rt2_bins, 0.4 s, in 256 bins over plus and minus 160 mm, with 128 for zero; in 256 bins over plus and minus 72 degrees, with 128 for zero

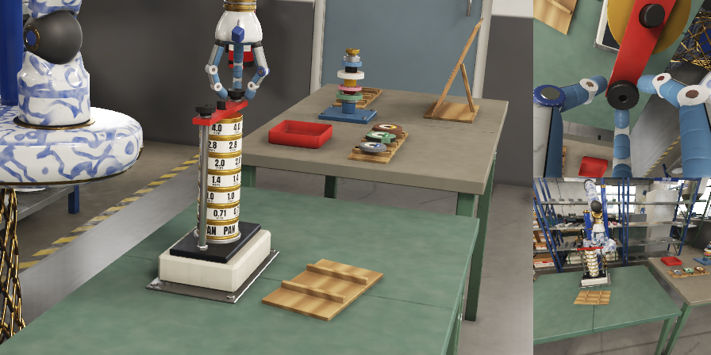R 421 -95 1076, 0 0 -100, -86 51 0, 38, tips 0 -27 147, 24 14 146, -23 13 147. Base. Camera 427 -1747 1384, 3 96 -28, 100 -2 4

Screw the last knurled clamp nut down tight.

0 128 128 128 128 128 126 225 128 133 129 125 126 128 132 126 128 128 128 128
